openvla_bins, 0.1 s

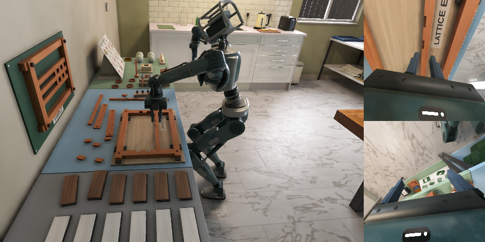R 102 -509 1925, -5 86 50, -19 49 -85, 110. L -134 -7 1249, -4 87 50, 100 5 0, 28. Base. Camera 712, 5 -86 -50

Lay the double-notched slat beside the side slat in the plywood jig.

128 128 128 128 128 128 255 126 126 132 127 140 136 64 128 128 128
